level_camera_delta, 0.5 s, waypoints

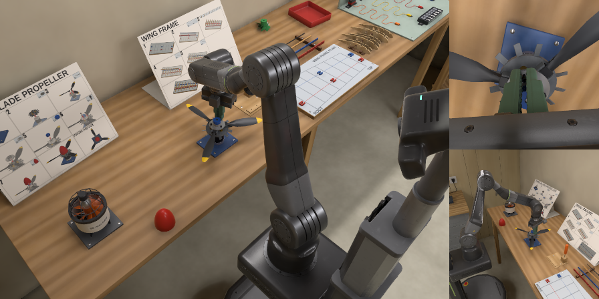R -17 955 1014, 0 100 0, 90 0 -43, 5. Base. Camera 1068, 0 75 67, 100 0 0

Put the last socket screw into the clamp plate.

R499501500500500500495
